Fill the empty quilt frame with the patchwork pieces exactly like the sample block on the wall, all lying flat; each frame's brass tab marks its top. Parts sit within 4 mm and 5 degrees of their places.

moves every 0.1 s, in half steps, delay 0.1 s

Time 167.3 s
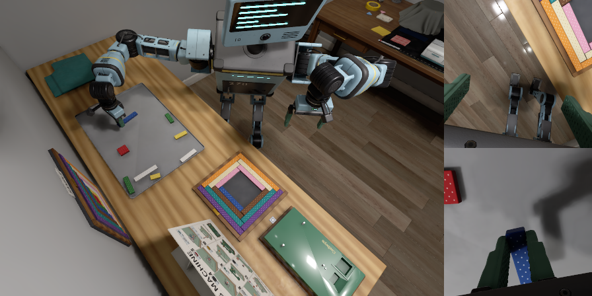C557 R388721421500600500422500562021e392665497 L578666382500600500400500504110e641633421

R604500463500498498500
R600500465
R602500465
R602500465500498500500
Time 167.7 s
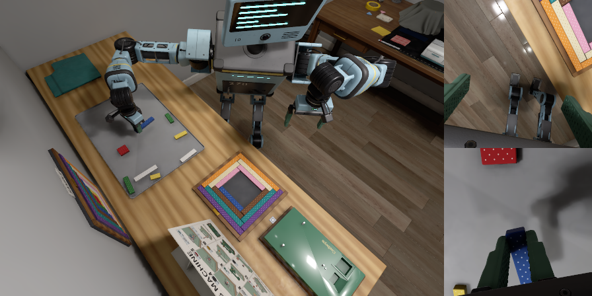C557 R408721415500600500421500562021e391669490 L578666382500600500400500504110e641633421

R602500465
R602500465e511534423
R602500465e515530421
R604498467500498498500
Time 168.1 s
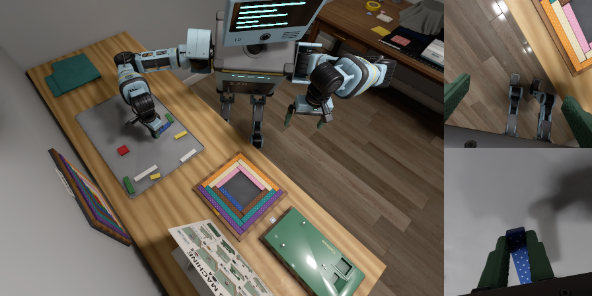C557 R429721407500600500421500561021e392677475 L578666382500600500400500504110e641633421

R604500467
R604500465500498500500
R602500465
R602502467e552520410
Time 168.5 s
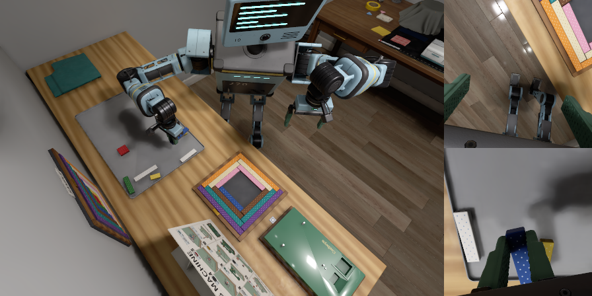C557 R451721399500600500420500560021e399683456 L578666382500600500400500504110e641633421

R602504467500498498500e554502416
R602506467e559496420
R602508467500498500500e565494421
R586512472e558490436
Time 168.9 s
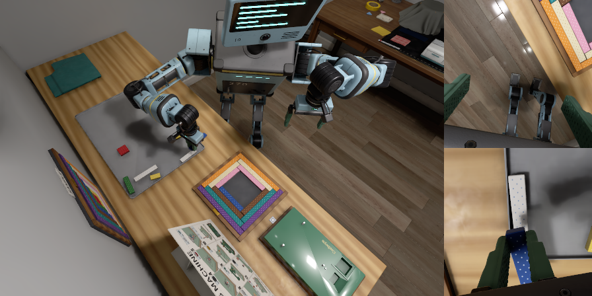C557 R473722392500600500419500559021e411685437 L578666382500600500400500504110e641633421

R569514477e549492453
R545514485
R525510490
R512506497
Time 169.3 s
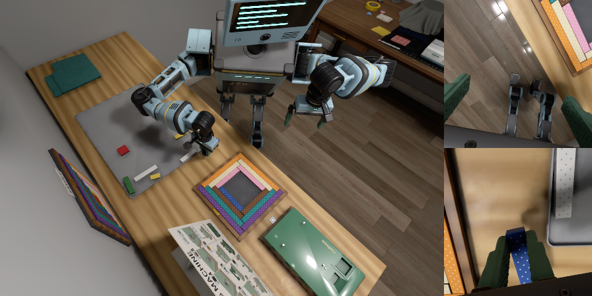C557 R487725387500600500419500559021e422684425 L578666382500600500400500504110e641633421

R504502500
hold
hold
B501501500
B503504499
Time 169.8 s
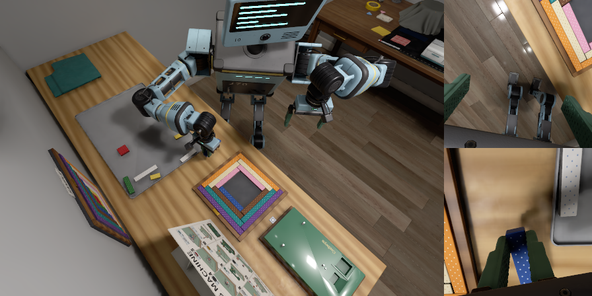C557 R487725387500600500419500559021e423685425 L578666382500600500400500504110e641633421

B506508497
B509512495
B513516493
B517520491
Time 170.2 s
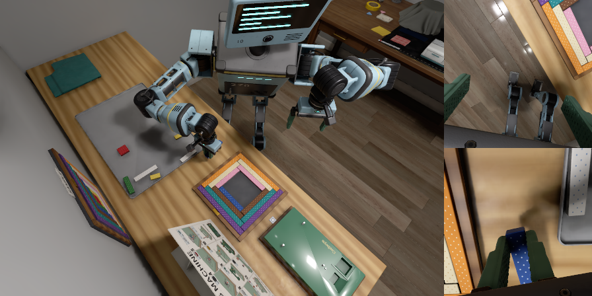C557 R490725384500600500420500560021e426685423 L581666378500600500400500506110e645633415

B520524490
B522527489
B524530488
B527533487
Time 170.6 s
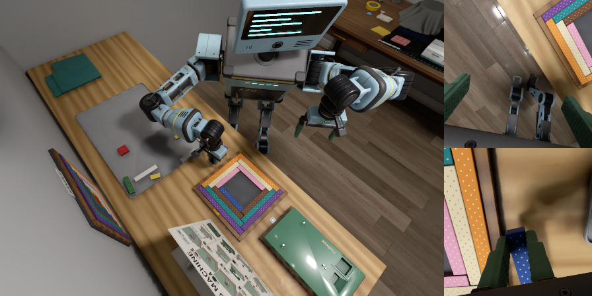C557 R496725377500600500422500562021e432685418 L586666368500600500400500508110e650633406

B529535486
B530537485
B530537484
B531537484
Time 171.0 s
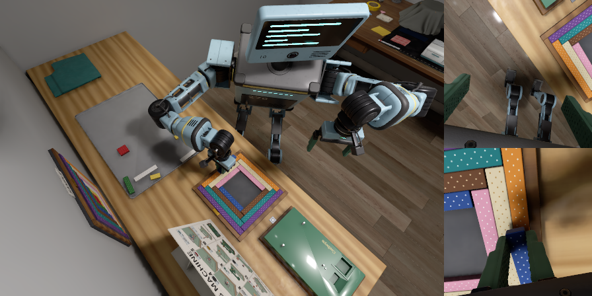C557 R505725365500600500424500565021e442685410 L595666353500600500401500513110e660633388

B531538484
B530537485
B530536485
B529535485
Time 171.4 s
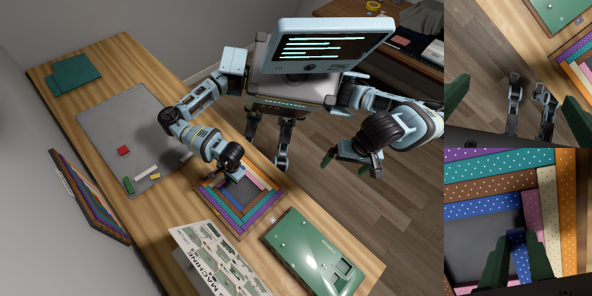C557 R514725353500600500428500569021e453685400 L603666336500600500402500517110e670633369

B527533486
B525530488
B522527489
B519524490
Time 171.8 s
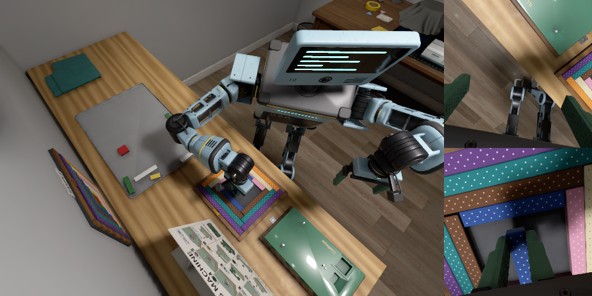C557 R521725342500600500430500572021e462685391 L609666322500600500402500521110e677633350

B516520492
B513516493
B510512495
B506508497
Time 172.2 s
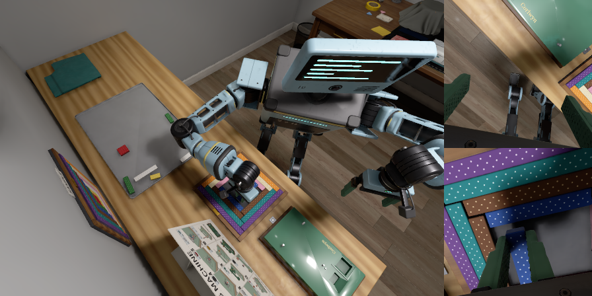C557 R525725335500600500432500573021e468685385 L613666313500600500403500524110e682633339

hold
hold
hold
hold
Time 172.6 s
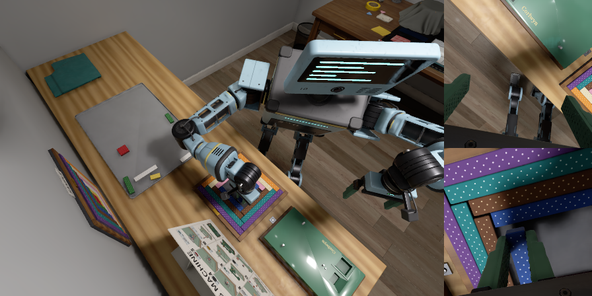C557 R525725334500600500432500574021e469685384 L613666312500600500403500524110e683633337

hold
hold
R500500500
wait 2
R506506500
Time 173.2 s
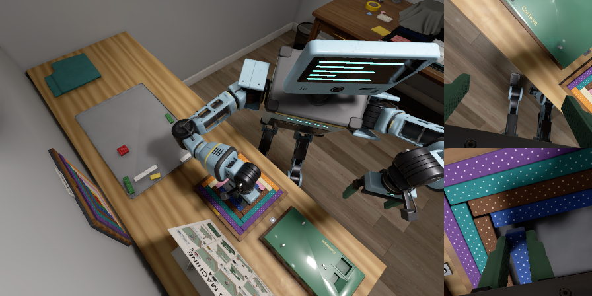C557 R525725334500600500432500574021e469685384 L613666312500600500403500524110e683633337

R510512499500498500500
R508520499
R504526500
R500530500
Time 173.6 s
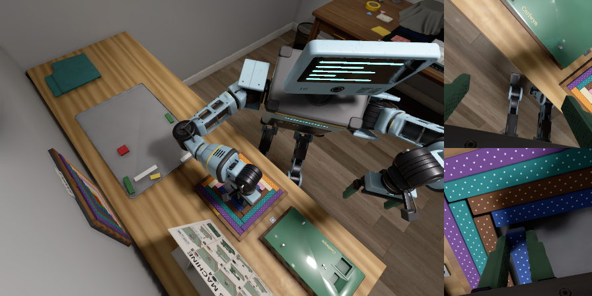C557 R527729334500600500432500573021e470687384 L613666312500600500403500524110e683633337

R500528500
R500518500
hold
hold
